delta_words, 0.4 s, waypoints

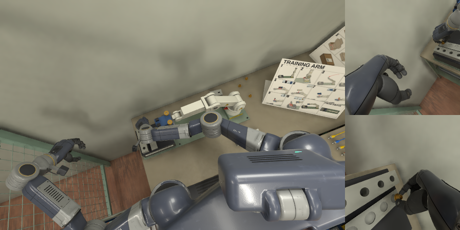R -276 947 332, 17 96 20, -76 0 65, 2, tips 15 35 124, 16 60 125, 7 45 63, -10 43 56, -22 42 51. L -510 705 147, 0 100 0, -10 0 -100, 34, tips 15 -22 124, 24 -71 125, 6 -71 125, -10 -40 66, -21 -39 60. Base. Camera 1065, -12 91 40, 99 13 0

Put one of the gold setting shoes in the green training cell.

R down 7 near 1 tipaway 0 close 2t501510497i502490497m500500500r500500500l501500500 L right 0 open 1t500500500m500500500r500500500l500500500 B500500500
